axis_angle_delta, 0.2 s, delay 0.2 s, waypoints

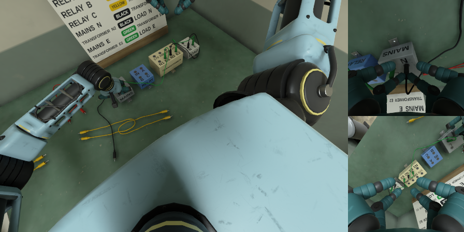R 457 -333 331, 0 -1 -100, 68 73 0, 33, tips 19 -24 109, 19 24 109, -19 17 131, -19 -17 131. L 524 -53 75, 36 -13 -93, 34 94 0, 32, tips 19 24 109, 19 -24 109, -19 -8 128, -19 10 128. Base. Head -40 68. Camera 93 -38 596, 29 -24 -92, -64 -76 0

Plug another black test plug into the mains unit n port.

right position: 0.2 0.0 -0.1; rotation: -0.45 0.89 0.06 0.1; index: 0.0 0.0 0.0; middle: 0.0 0.0 0.0; ring: 0.0 0.1 -0.1
left position: -0.2 0.1 -0.6; rotation: 0.39 0.92 0.02 1.4; gripper: 3.2; thumb: 0.0 0.0 0.0; index: 0.0 0.0 0.0; middle: -0.1 0.9 -0.3; ring: -0.2 -1.0 -0.3
base: 0.0 0.0 0.0
head: -0.3 -0.4
